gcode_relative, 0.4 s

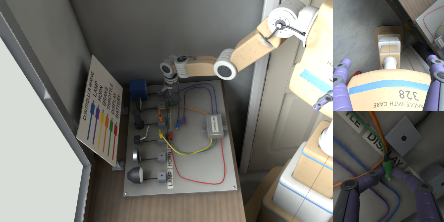R 139 -700 889, 5 -1 -100, -12 -99 0, 9, tips 0 -13 146, 0 12 146. L 284 -3 1446, 0 0 -100, 0 -100 0, 126, tips 0 75 146, 0 -74 147. Base. Camera 851 -1 2090, -42 -45 -79, -63 77 -10

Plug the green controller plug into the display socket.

T1 G91 G1 X0.0 Y0.0 Z0.0 A0.0 B0.0 C0.0 S13.1
T1 M100 (thumb) 0.0 -15.7 5.2
T1 M100 (index) 0.0 20.9 8.2
